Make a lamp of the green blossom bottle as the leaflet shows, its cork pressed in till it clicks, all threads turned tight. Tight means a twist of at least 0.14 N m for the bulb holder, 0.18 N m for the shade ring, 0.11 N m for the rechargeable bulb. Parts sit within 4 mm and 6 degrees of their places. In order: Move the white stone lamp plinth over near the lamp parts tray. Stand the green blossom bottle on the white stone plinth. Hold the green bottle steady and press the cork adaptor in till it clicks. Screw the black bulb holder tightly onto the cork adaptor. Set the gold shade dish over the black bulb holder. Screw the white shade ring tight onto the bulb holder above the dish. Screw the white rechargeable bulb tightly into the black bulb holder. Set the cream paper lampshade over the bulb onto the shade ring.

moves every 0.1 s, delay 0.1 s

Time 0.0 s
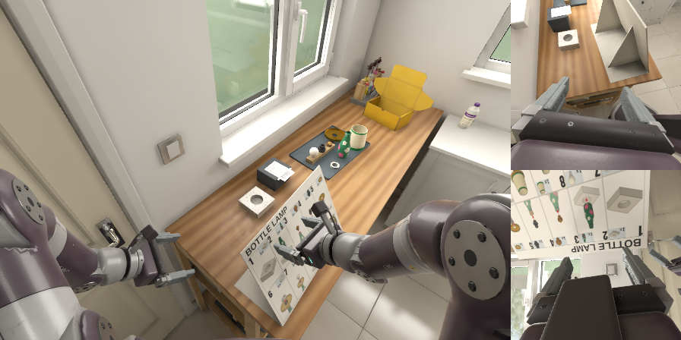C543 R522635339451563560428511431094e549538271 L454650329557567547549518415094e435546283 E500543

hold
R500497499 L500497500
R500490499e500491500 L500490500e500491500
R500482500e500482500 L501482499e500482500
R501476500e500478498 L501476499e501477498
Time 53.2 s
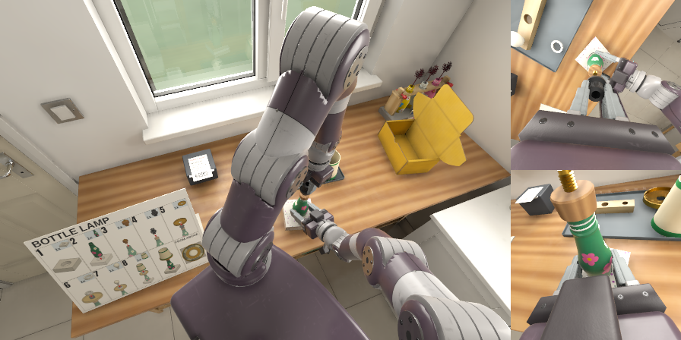C556 R539705351455547576586500551055e562615279 L539663346500600500563500422027e521542324 E550556

L504508505
L503510504
L501509501
L500505498
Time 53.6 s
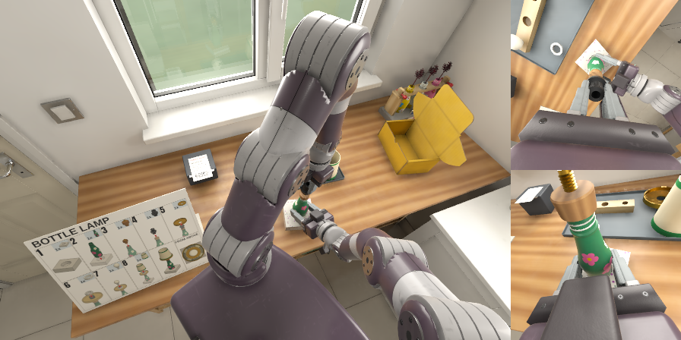C556 R539705350455547576586500551055e562615278 L540668348500600499563500422027e523546327 E550556

L500501498501500500500
hold
L500499498
hold
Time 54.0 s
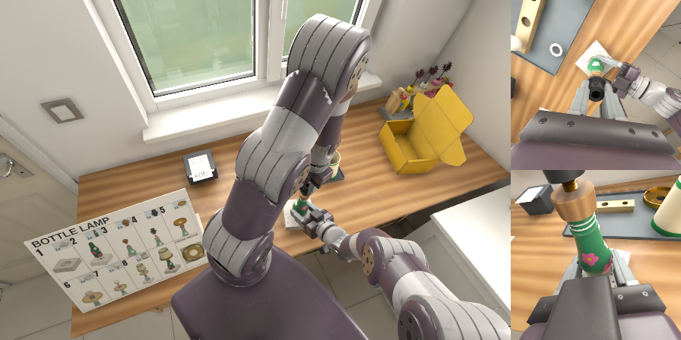C556 R539705351455547576586500551055e562615279 L540668348500600500563500422027e524546328 E550556

L500501498
L500503499500502500500
L500502499500515500500
L500500499500530500500
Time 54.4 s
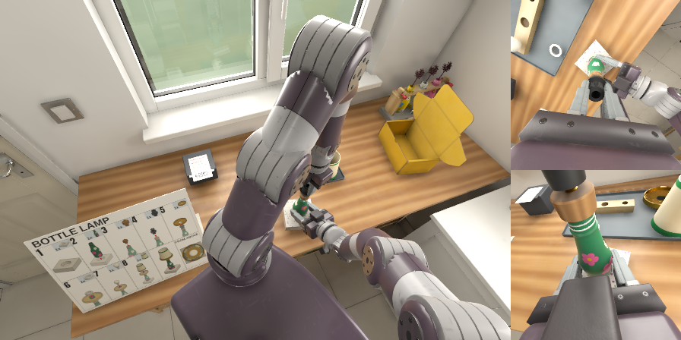C556 R539706351455547576586500551055e562615279 L540669348500600500555500416027e524547328 E550556

L500500498500542499500
L500500498500550499500
L500500498500553500500
L500500498500554500500
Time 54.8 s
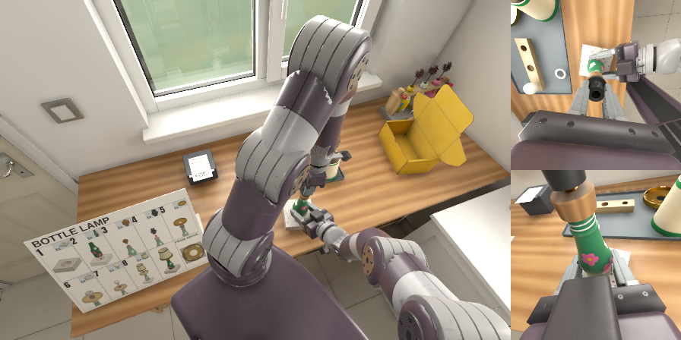C556 R539706351455547576586500551055e562615279 L540669348500600500487500401027e524547328 E550556

L500500498500555500500
L500500499500555500500
L500500499500554500500
L500500498500554500500
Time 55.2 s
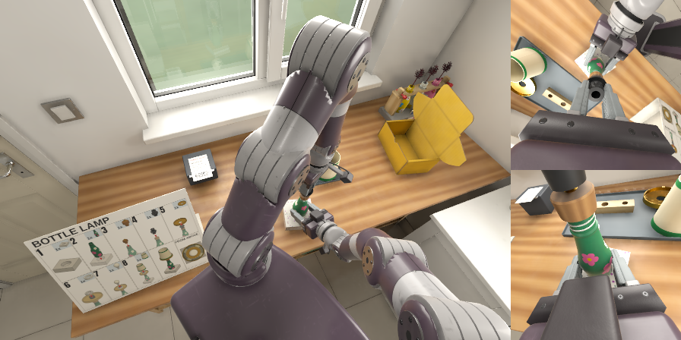C556 R539706351455547576586500551055e562615279 L540669348500600500413500451027e524547328 E550556

L500500498500555500500
L499500498500555500500
L499500498500554500500
L500500498500554500500
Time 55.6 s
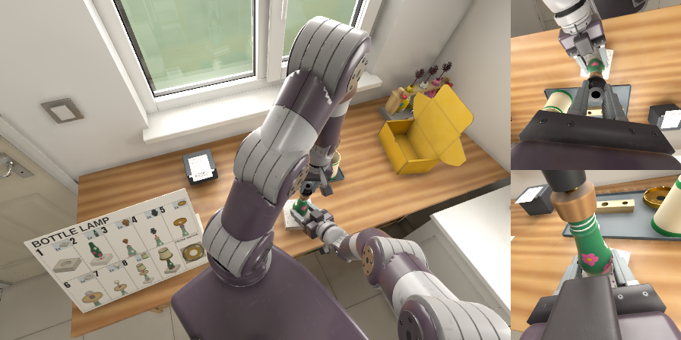C556 R539706351455547576586500551055e562615279 L540669348500600500405500531027e524547328 E550556

L500500498500554500500
L499500498500555500500
L499500499500555500500
L500500499500554500500
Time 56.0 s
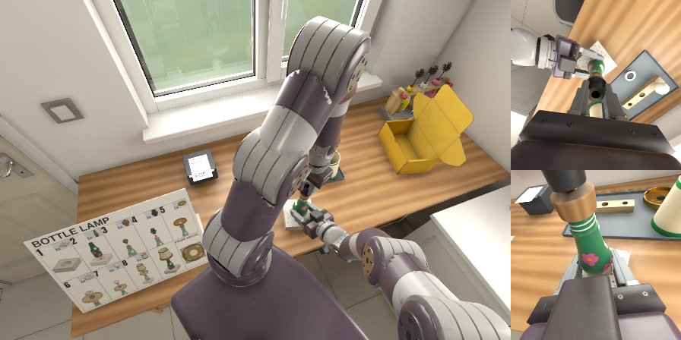C556 R539706351455547576586500551055e562615279 L540669348500600499449501586027e524547328 E550556

L500500498501554500500
L500500498501555500500
L499500499500555500500
L499500499500554500500
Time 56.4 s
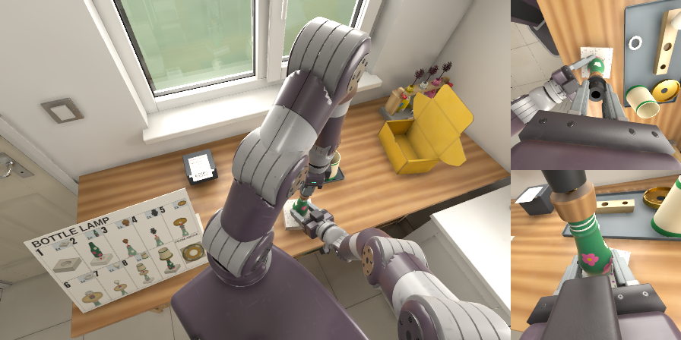C556 R539706351455547576586500551055e562615279 L540669348500600499538501592027e524547328 E550556

L499500498501554500500
L500500498501554500500
L500500499500554500500
L500500499500554500500
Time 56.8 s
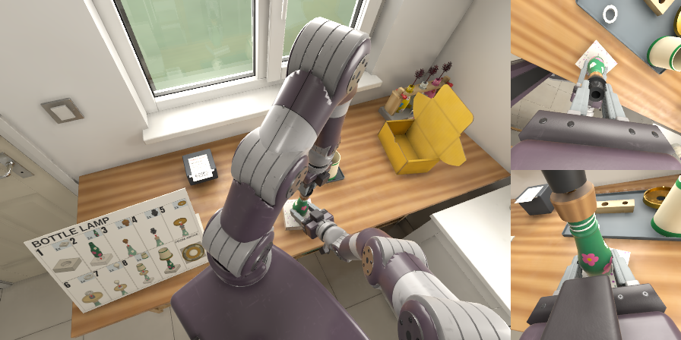C556 R539706351455547576586500551055e562615279 L540669348500600499594501535027e524547328 E550556

L499500499501554500500
L500500498501553500500
L500500499500546500500
L500500499500537500500
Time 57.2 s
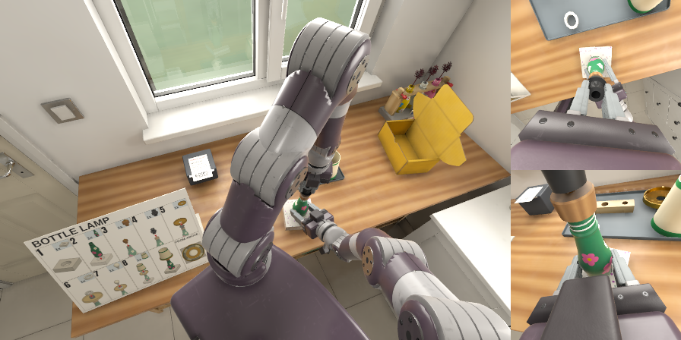C556 R539706351455547576586500551055e562615279 L540669348500600500595500469027e524547328 E550556

L499500499500521499500
hold
L500500498501501500500
hold
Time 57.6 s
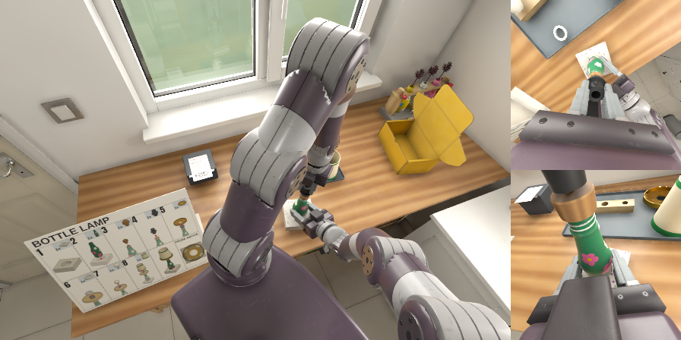C556 R539706351455547576586500551055e562615279 L540669348500600500587500451027e524547328 E550556

hold
L500500499500499500511
hold
hold
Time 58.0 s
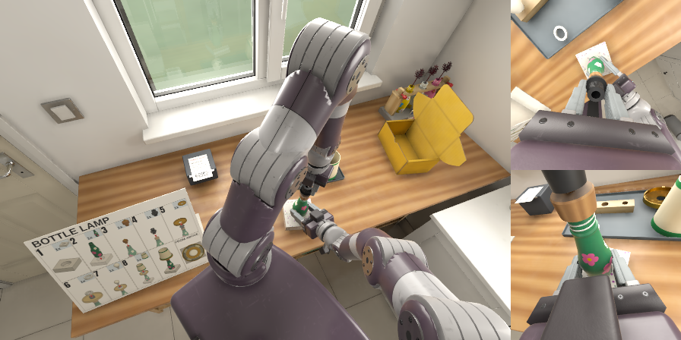C556 R539705351455547576586500551055e562615279 L540670348500600500587500451038e524547328 E550556

hold
L500499498500498500500
L500499499500485500500
L499498499500470500500
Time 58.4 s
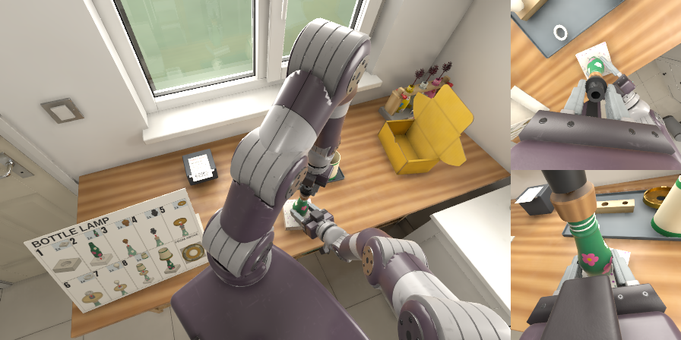C556 R539705351455547576586500551055e562615279 L540670348500600500592500460038e524547328 E550556

L499498498500458500500
L500499498500450500500
L500499499500447500500
L500498499500446500500
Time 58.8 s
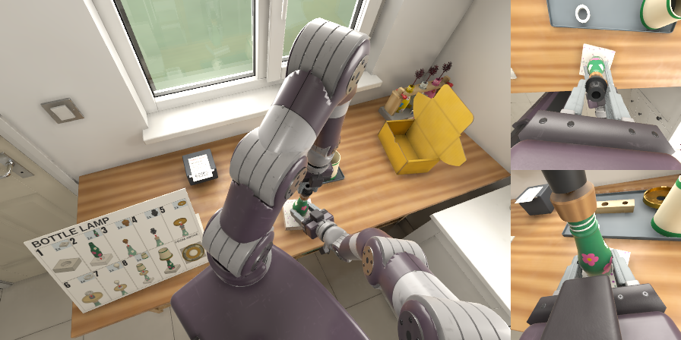C556 R539706351455547576586500551055e562615279 L540669348500600500592500540038e524547328 E550556

L500498499501446500500
L500499498500446500500
L500499498500446500500
L500498499500446500500
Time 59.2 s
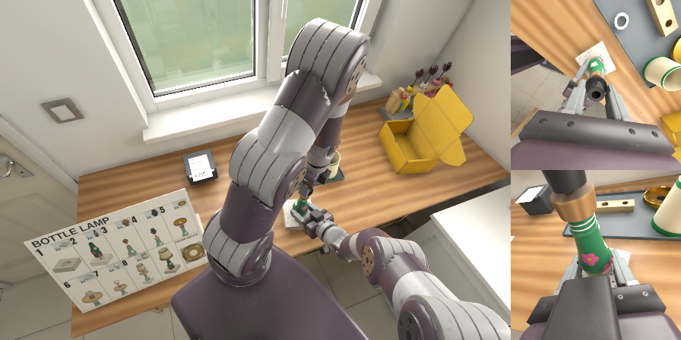C556 R539706351455547576586500551055e562615279 L540669348500600500532500595038e524547327 E550556

L500498499500446500500
L500499498500446500500
L500499498500446500500
L500499499500446500500
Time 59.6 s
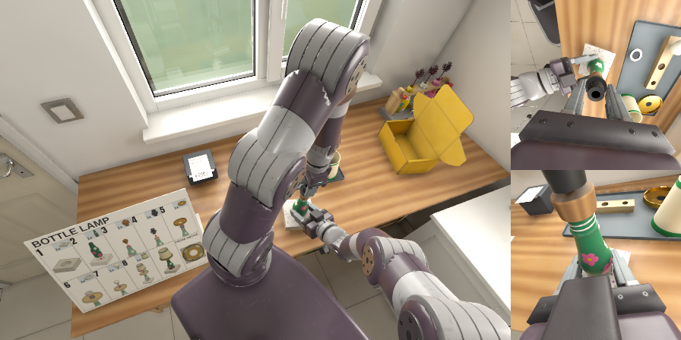C556 R539706351455547576586500551055e562615279 L540669348500600500452500588038e524547327 E550556

L500499499500446500500
L500499498500446500500
L500499498500446499500
L499499498500446499500
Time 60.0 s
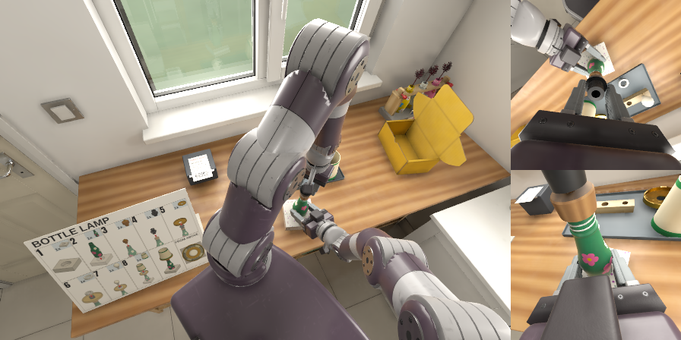C556 R539706351455547576586500551055e562615279 L540669348500600500406500534038e523547327 E550556

L499499498500446500500
L500499499500447500500
L501499499500447500500
L500499498500446499500
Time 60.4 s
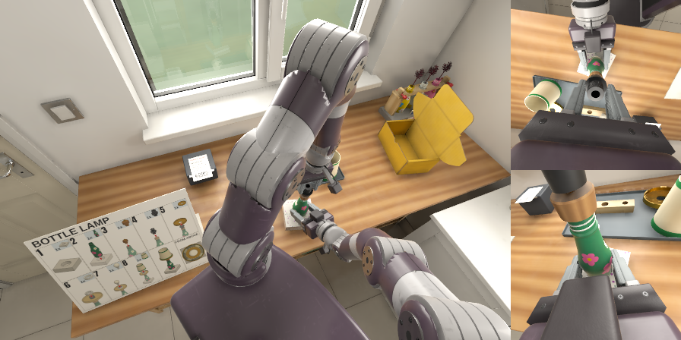C556 R539706351455547576586500551055e562615279 L540669348500600500411500454038e523547327 E550556

L500499498500446499500
L500499499500446500500
L500499499500446500500
L500499498500446500500
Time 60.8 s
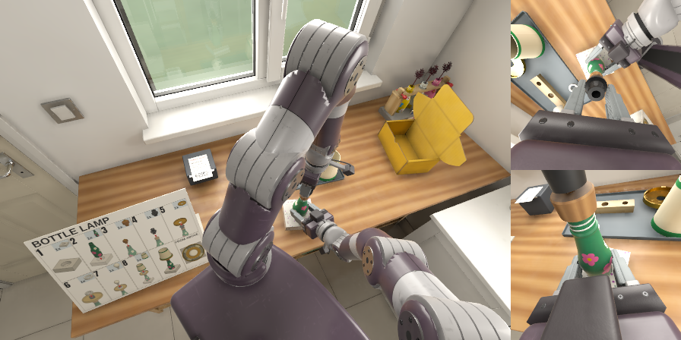C556 R539706351455547576586500551055e562615279 L540669348500600500484500401038e523547327 E550556

L500499498500446500500
L500499499500448500500
L500499499500454500500
L499499498500464500500
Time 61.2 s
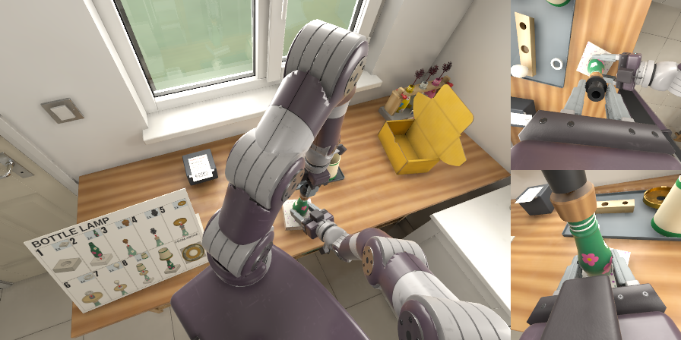C556 R539706351455547576586500551055e562615279 L540669348500600500549500413038e523547327 E550556

L499499498501480500500
L500499498501493500484
hold
L500499499
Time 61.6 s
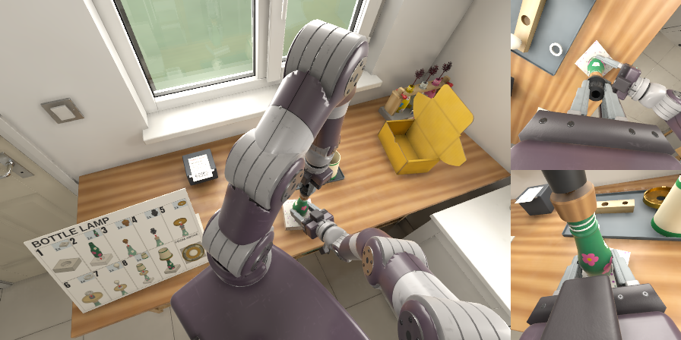C556 R539706351455547576586500551055e562615279 L540669348500600501564500423026e523547327 E550556

hold
L500499499500500500494
hold
hold
L500499498500515500500
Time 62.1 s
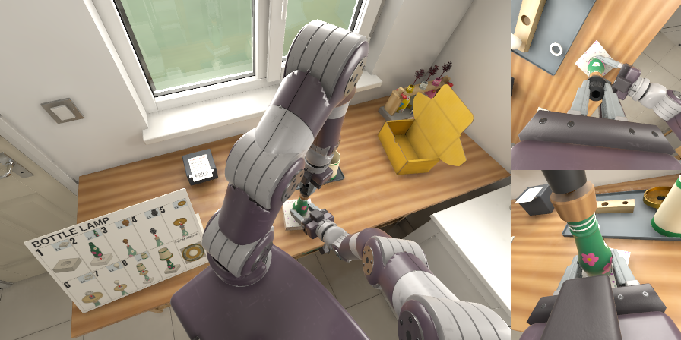C556 R539706351455547576586500551055e562615279 L540669348500600500564500423026e523547327 E550556

L500499498500532500500
L500499498500543500500
L500499498500550500500
L499499498500553500500
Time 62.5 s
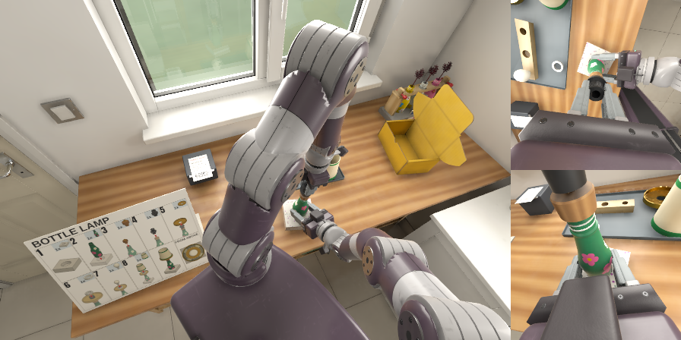C556 R539705351455547576586500551055e562615279 L540669348500600500508500400026e523547327 E550556

L499499499500554500500
L500499499500554500500
L500499499500554500500
L500499498501554500500
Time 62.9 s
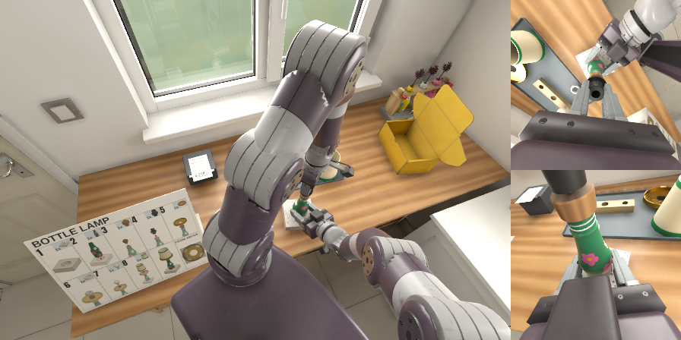C556 R539706351455547576586500551055e562615279 L540669348501600499432500426026e523547327 E550556

L500499498501554500500
L500499499500554500500
L500499499500554500500
L499499498501554500500
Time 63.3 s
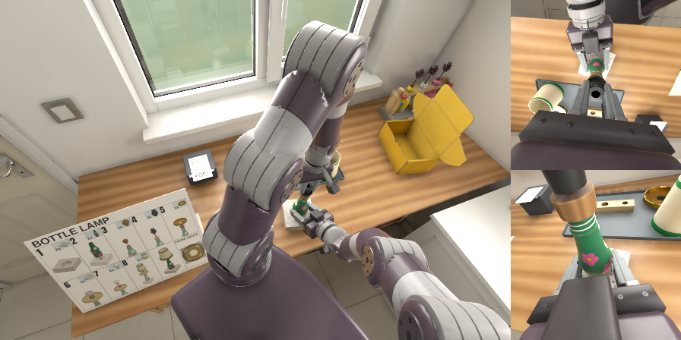C556 R539706351455547576586500551055e562615279 L540669348500600499400500500026e523548327 E550556

L500499498501555500500
L500499499501555501500
L500499499501554500500
L500499499500554500500
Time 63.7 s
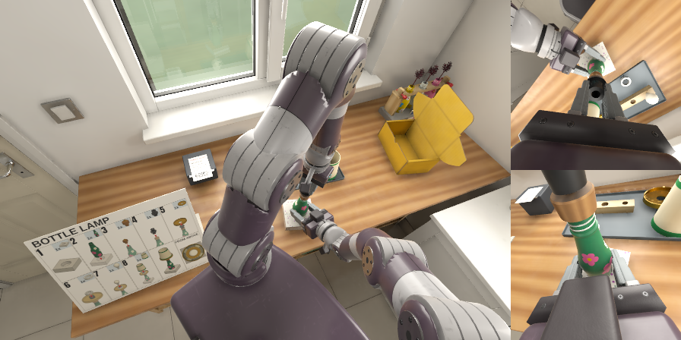C556 R539706351455547576586500551055e562615279 L540669348500600499433501574026e523548327 E550556

L499499499500554500500
L499499498501554500500
L500499498501554500500
L500499499501554501500
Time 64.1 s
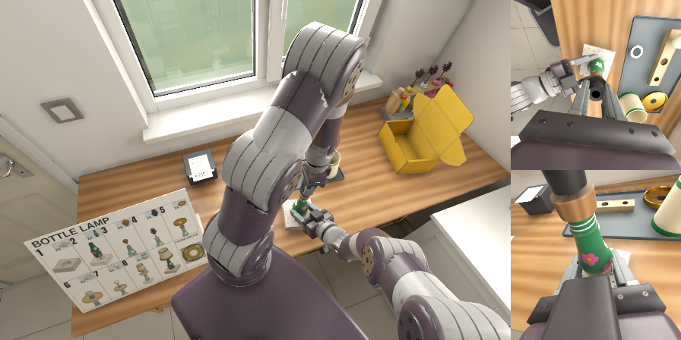C556 R539706351455547576586500551055e562615279 L540669348500600499509501600025e523548327 E550556

L500499499501554500500
L500499499501554500500
L500499499501554500500
L500499499501554500500
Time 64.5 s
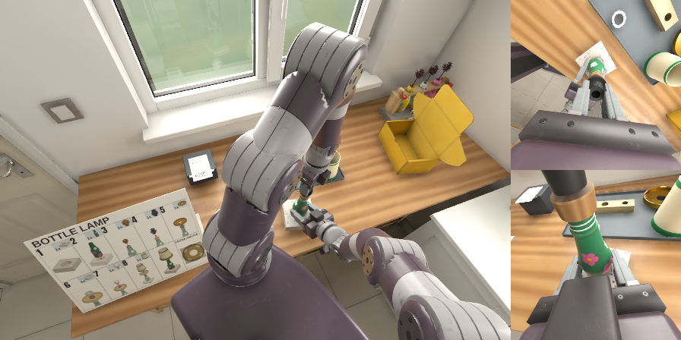C556 R539706351455547576586500551055e562615279 L540669348499600500585501552025e523548326 E550556

L500499499501554500500
L500499499500554500500e502499503
L500499499500553500500
L500499499501546500500
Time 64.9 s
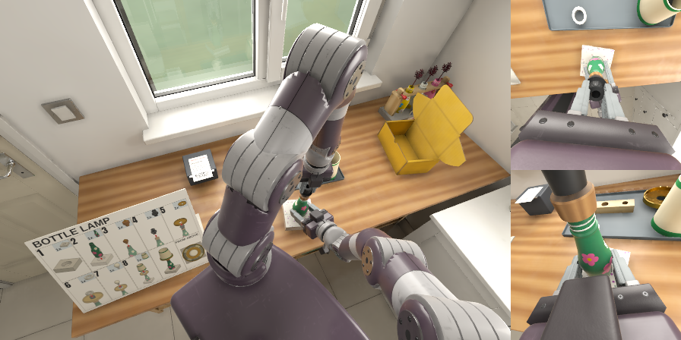C556 R539707351455547576586501551055e562616279 L540670348499600500599500483025e524549327 E550556

L499499498501536500500
L499499498500521500500
L500499499500507500500
L500499499
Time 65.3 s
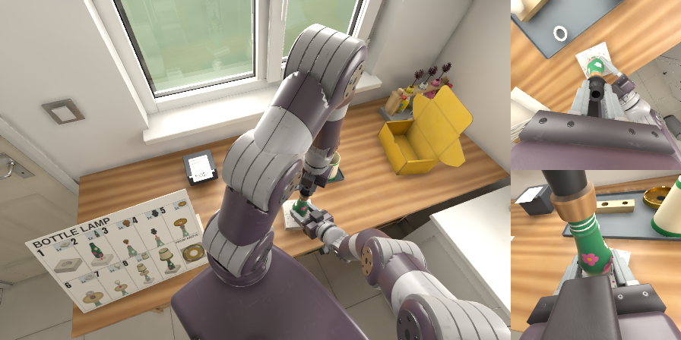C556 R539706351455547576586500551055e562616279 L540670348500600500587500451025e523549327 E550556

hold
L499499498500500500511
hold
hold
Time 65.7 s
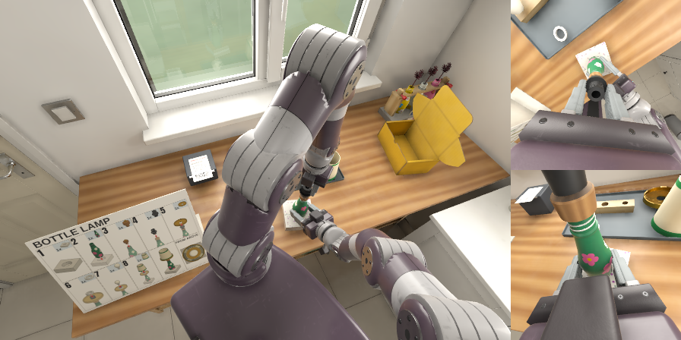C556 R539706351455547576586500551055e562616279 L540670348500600500587500451036e523549327 E550556

hold
L500499499501497500500
L500499499501485500500
L500499498500471500500
L500499498500458500500
